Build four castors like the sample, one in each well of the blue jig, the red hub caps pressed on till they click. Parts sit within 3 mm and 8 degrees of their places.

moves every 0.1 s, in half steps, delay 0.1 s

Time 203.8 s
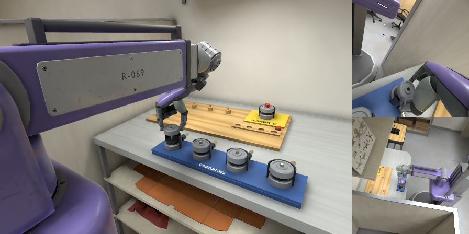C522 R489562393500600500401500511022t515516622i515573623m507532570r492529564l483531557e502511374

hold
hold
R499502498
R499504498
R502508499
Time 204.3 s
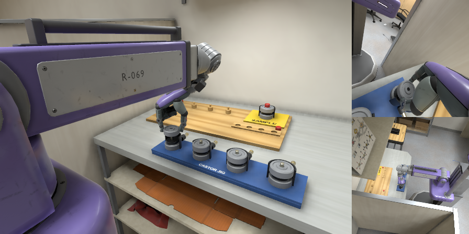C522 R489563393500600500401500511022t515516622i515573623m507532570r492529564l483531557e502511374

R502512499t502517496i502483497
R501512498t501506499i501494499r500500499
R499506498t500499500i500501500r500500501
Rr499500500
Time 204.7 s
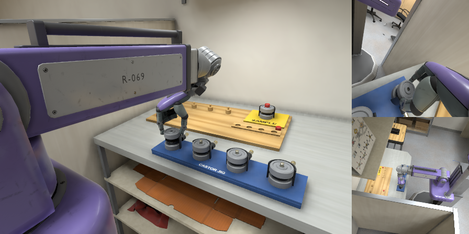C522 R489566393500600500401500511024t515515622i515575623m507532570r493529564l483531557e502513374

Rt500499500r500500499
Rt500499500i500501500r500500499
Rt500497500i500502500
Rt500493500i500509500m500501505r500500503l500500504
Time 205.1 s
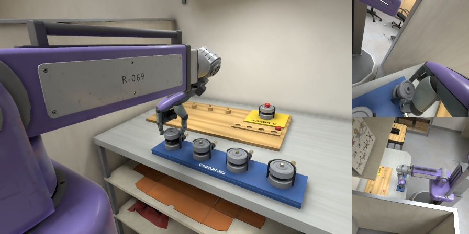C522 R489566394500600500401500511026t515513622i515576623m507532570r493529564l483531557e502513374

Ri500510500m500502510r499501506
Rt500497500m500502511l500500509
Rt500501500i500503500m499503510l500499507
R499488498m499502507r500501503l500501508
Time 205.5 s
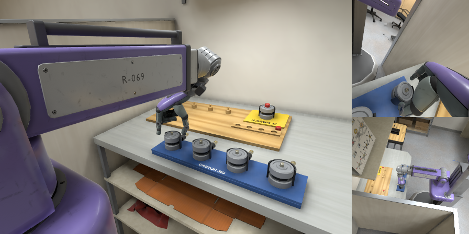C522 R489565394500600500401500511038t515508622i515586623m507534581r492530571l482531564e502513374

R499478498t500503500i500498500m499502505r500501507l500502507
R500474500t500506500i500494500m500501503
R500478506t500508500i500491500
R494484531t500509500i500489500
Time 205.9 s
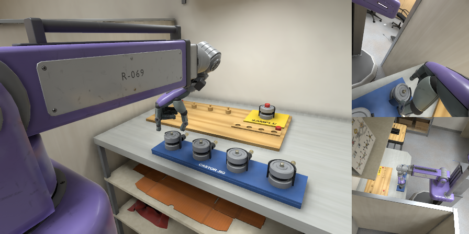C522 R489561394500600500401500511030t515513622i515581623m506536586r492531578l482532570e502510374

R487492559t500507500i500493500
R478498595t500505500i500495500
R472500621t500505500i500497500
R468502637t500505500i500497500
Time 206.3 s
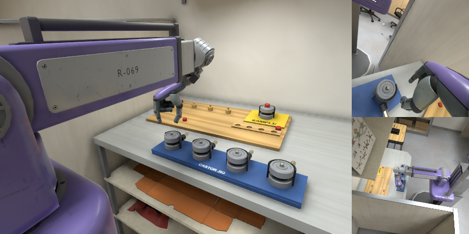C522 R486560408501600500401501511020t515520622i515573623m506536586r492531578l482532570e500509384

R469506639t500497499
R469512639t501506498i501488499m500499498r500500497l501499498
R468516637502500501500t500502500i499499500m500500501r499500500l500500501
R469518631t500506499i500498499m499500500r500500499l501500500
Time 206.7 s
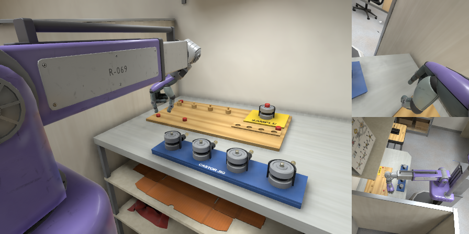C522 R478563440500600499401500510011t515525621i516565623m506536586r492531577l482532569e496511418

R472520621t501513497i501492498m500499497r500499497l501500498
R477518599t500500501i500503500m500501500r500501500l500500501
R484514571m500500501r500500501
R490508542t499493502
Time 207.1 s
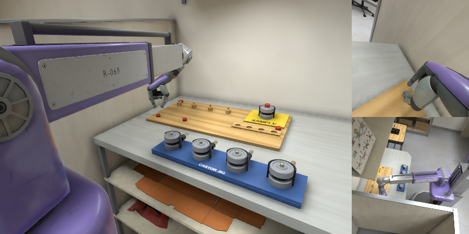C522 R473567461500600499401500510008t515528622i516567622m506536586r492531578l482532570e493515438

R497504519m500500501
R499500504
hold
hold
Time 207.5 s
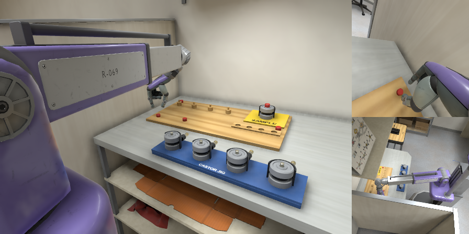C522 R473567464500600500401500510013t515525622i515570623m506536587r492531579l481532571e493515441

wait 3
R503496495
hold
R501496498
hold
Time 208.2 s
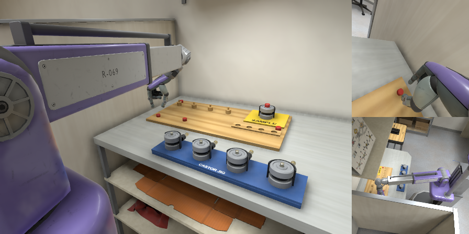C522 R473567464500600500401500511013t515525622i515570623m506536587r492531579l481532571e493515440

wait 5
R501502498
R501508498
R499522496
R499532496
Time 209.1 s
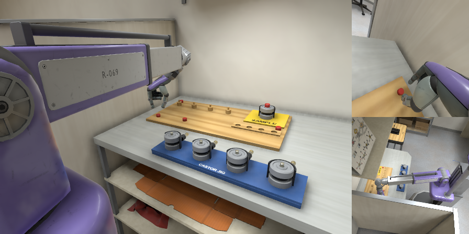C522 R473570463500600500401500511013t515525622i515570623m506536587r492531579l481532571e493517440

R499538498
R501538498t500503500i500502500
R501528498t500506500i500499500
R501516498
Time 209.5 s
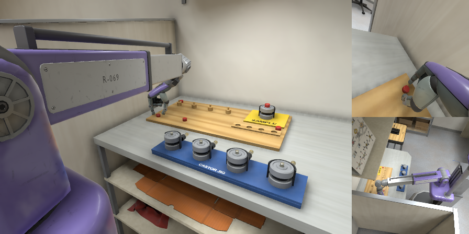C522 R473577463500600500401500510011t515527622i515570623m506536587r492531579l481532571e493524440

Rt500505500i500499500
Rt500505500i500499500
R499502498
Rt500505499
Rt500506499
Ri499499500
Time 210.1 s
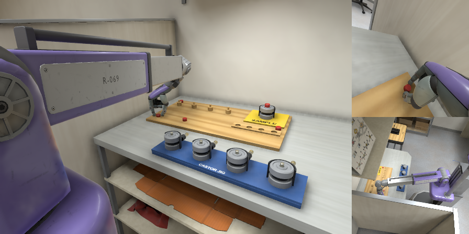C522 R473578463500600500401500511005t515532622i516569623m506536587r492531579l481532571e493524440

hold
hold
Rt500503500i500498500
Rt500503500
Ri500497500
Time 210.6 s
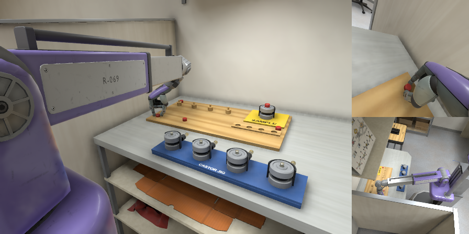C522 R473578463500600500401500510002t515535622i515568623m506536587r492531579l481532571e493524440

Rt500501499i500499500r500500499
Rt501505498i501495499m500499498r500500497l501500498
Rt501509497i501492499m500498496r500499496l502499496
Rm500498496r500499496
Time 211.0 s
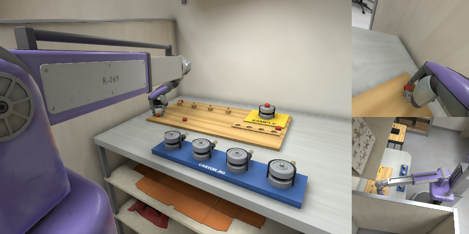C522 R473578463500600500401500510001t515535622i515566623m506536586r492531577l482532570e493524440

R499492498t501508497m500498496r500499496l502500496
R501476496t501509497i501492498m500498496r500499496l502500496
R505448480m501498496r500499496
R511420456m501499496r500499496l501499496
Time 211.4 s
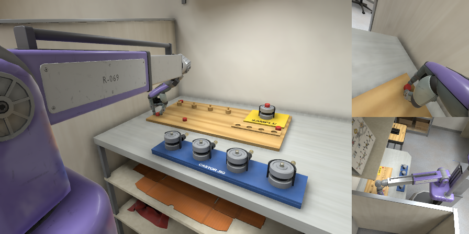C522 R473573462500600500401500511000t515536621i515565622m506533580r492530573l484531564e493521439

R521414422i501492499m500499496r500499496l500499496
R529432391t501509497m500499496r500499496
R534460371m500499496r500499496l500500497
R536482362i501491498m500499496r500499496
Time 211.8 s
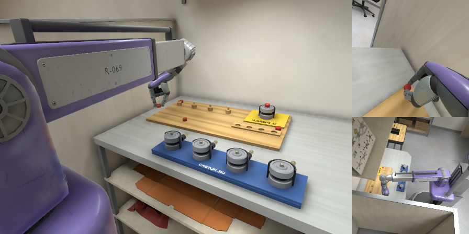C522 R478560443500600501401500511000t515537621i515565623m507532576r492528569l483530560e496509420

R537494360
R537498360m500500497r500500497l501501498
R536500364
R534500371
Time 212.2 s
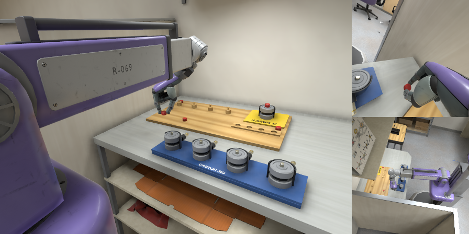C522 R485559415500600501401500511000t515537622i515566622m507532572r492528565l484531557e501508394

R530500388m500501498r500501498
R522500413
R516502442
R510500466
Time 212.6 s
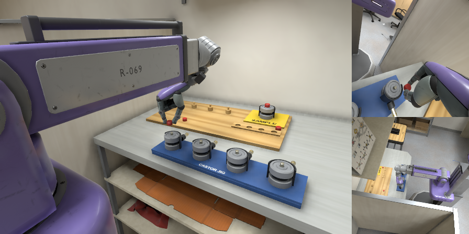C522 R490559397500600501401500511000t515537622i515566622m507533570r493529565l484531556e503508377

R505500486
hold
hold
hold
hold
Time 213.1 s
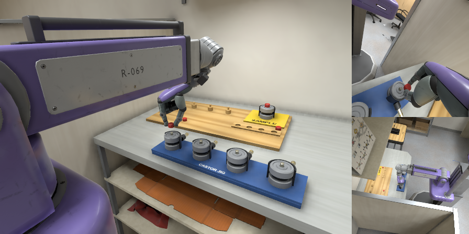C522 R490559396500600500401500511000t515537622i515566622m507533570r493529564l484531556e503508376

hold
R499500498
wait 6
R501502496
R502506493
R501510489
R501508489
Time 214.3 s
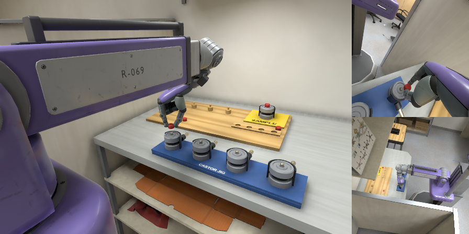C522 R490560395500600500401500511000t515537622i515566622m507533570r493529564l484531556e503510375

R502506491
R503504495
R501504498
R499506498
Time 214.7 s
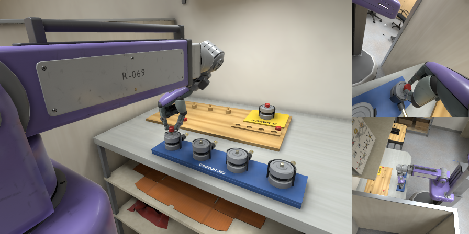C522 R491562394500600500401500511000t515537622i515566622m507533570r493529564l484531556e504511374

R499506498
R499506498
R499504498
hold
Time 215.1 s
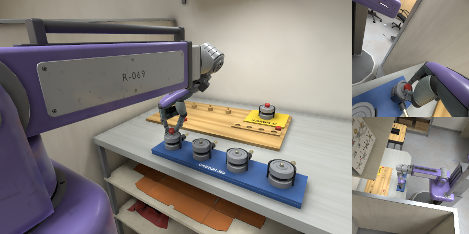C522 R491563394500600500401500511000t515537622i515566622m507533570r493529564l484531556e503512374

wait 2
R502502499t501504499i501496500
R502506499t500501500i500501500r500500501
Rt500499500r500500501
Rt500499500r500500499
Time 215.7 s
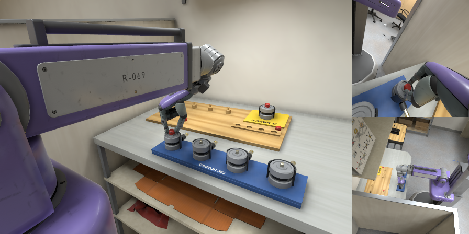C522 R491564394500600500401500511000t515536622i515567623m507533570r493529565l484531556e504513374

R499498498t500498500i500500499r500500499
Ri500501500
Rt500496500i500504500
Rt500497500i500503500
Rt500495500i500503500m500500503r499500503l499500504
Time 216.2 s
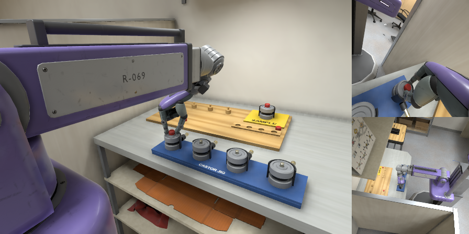C522 R491564394500600500401500511003t515533622i515569623m507533570r493529565l484531556e503512374

Rt500493500i500502500m500501510l499500505
Rm500501507r499501509l499501510
Rm499503510l500500505
R501492498i499499500m499502507l500500506
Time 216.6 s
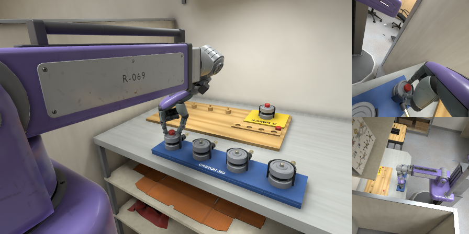C522 R491564394500600500401500511011t515526622i515572623m507533578r492529571l482531563e503512374

R501480498i499498500m499502507r500501503l500501506
R500474500i500498500m500501504r500501503
R501474502m500501503l500501502
R503482520500502500500r500501501l500501502
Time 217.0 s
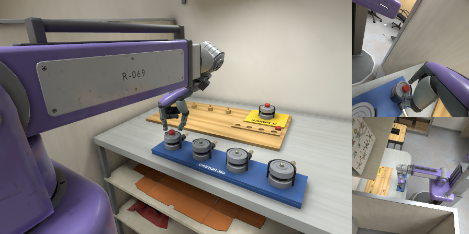C522 R491561394500600500401500511012t515525622i515570623m506536586r492531577l482532569e503509375

R510492545500504500500
R518502582500508500500
R524506612500510500500
R526512630500512500500
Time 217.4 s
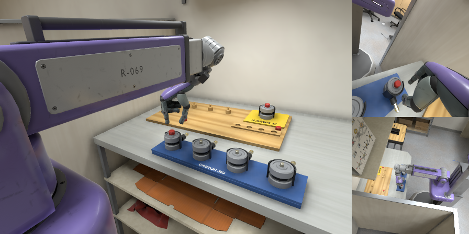C522 R493559403500600500401500513013t515525622i515570623m506536587r492531578l482532570e506508382

R530518635500514500500
R527522633502514499500
R527522623502512499500
R521520602502510499500
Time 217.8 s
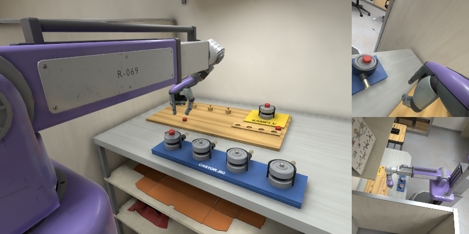C522 R499564432500600499403500523013t515525622i515570623m506536587r492531578l482532570e514513412

R517518578502508499500
R511512549
R505506526
R502502506502502499500
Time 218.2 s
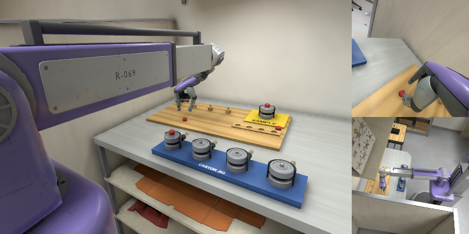C522 R502567447500600499404500527013t515525622i515570623m506536587r492531578l482532570e517515422

hold
R501498498
hold
hold
hold
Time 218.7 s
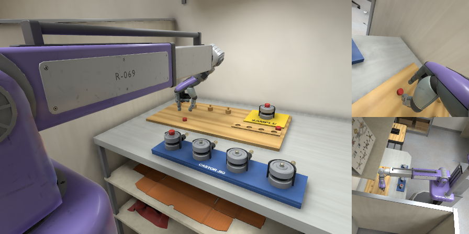C522 R502567448500600500404500528013t515525622i515570623m506536587r492531578l482532570e517515422

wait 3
R499502498
R499508498
R499522498
R499532498
R499538498
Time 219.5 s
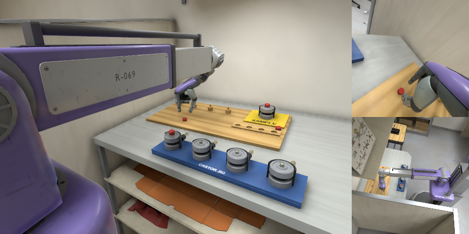C522 R502571448500600500404500528013t515525622i515570623m506536587r492531578l482532570e517519422

R499538496t500501500i500495499
R499528498502500499500t500505500i500492499
R499516498i500494499
Ri500499500
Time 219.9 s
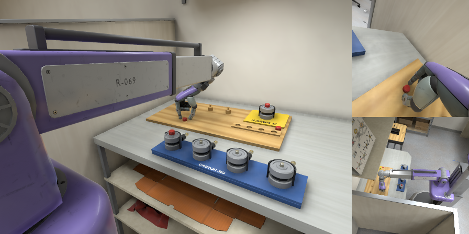C522 R502578448500600500404500528007t515528622i515564622m506536587r492531578l482532570e517524422

Rt500504500i500499500
Rt501504500i500501500
Rt500505500i500499500
R499502498t500506500i500498500
Rt500506500i500499500
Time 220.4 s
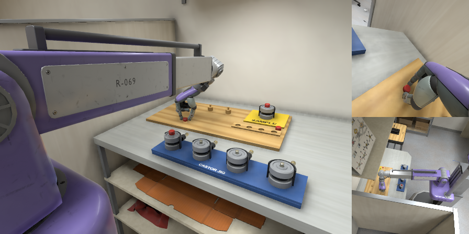C522 R502578448501600500404501528004t515531622i516563622m506536587r492531578l482532570e517524422

Rt500506500i500498500
Rt501504499i500497500
Rt501508497i501492498m500499497r500499497l501499498
Rt501509496i501490498m500498496r500499496l501499496
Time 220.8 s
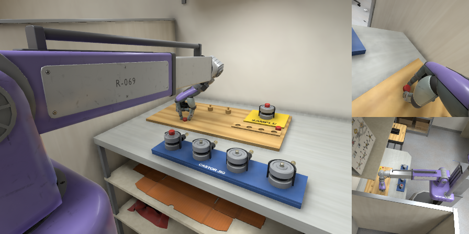C522 R502578448501600500404501528002t514532623i516562622m506536587r492531578l482532570e517524422

Rt501511496m500498496r500499496l502499496
Rm500498496r500499496l502499496
Ri501492498m500498496r500499496l502500496
Rm501499496r500499496l501499496
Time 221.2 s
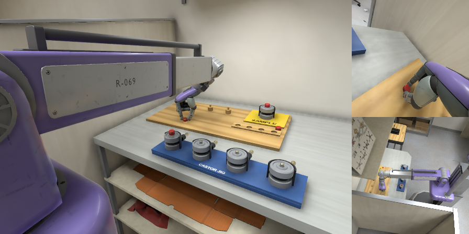C522 R502578448501600500404501528000t514532622i516561622m506534581r492530573l484531564e517524422

Rm501499496r500499496l501499496
R499492498m500499496r500499496l500499496
R499478496m500499496r500499496
R504450482t502510497m500499496r500499496
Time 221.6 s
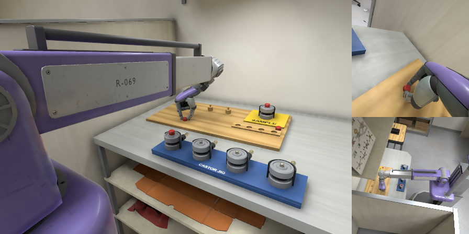C522 R502576448501600500404501528000t514533622i516562622m507532577r492529569l484530559e516523422

R508422459m500499496r500499496l500501499
R511416425
R514432391i501491498m500500497r500500497l500501499
R519458371
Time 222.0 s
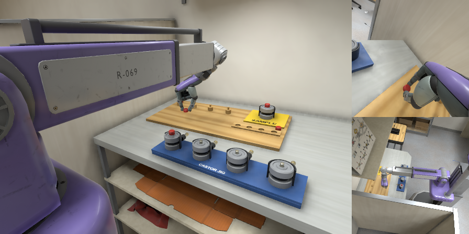C522 R504562434501600501404500528000t515533622i516562622m507532573r492528566l483531558e517511409

R521478362
R521494360t501509497m500501498r499501498
R520500358
R521500362
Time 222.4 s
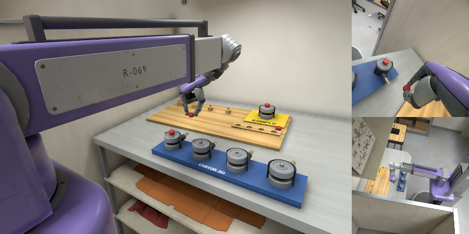C522 R508559407500600501404500528000t515533622i516562622m507532570r492529565l483531557e519508383

R520500373
R516500390
R513500416
R510500444
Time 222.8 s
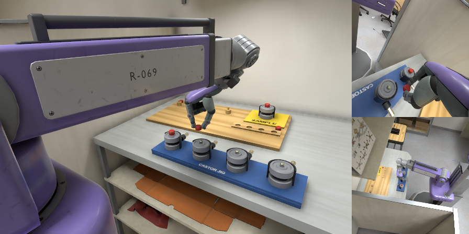C522 R511559385500600501404500528000t515533622i516562622m507533570r492529564l483531557e520508363

R506502469
R502502485
R500500494
hold
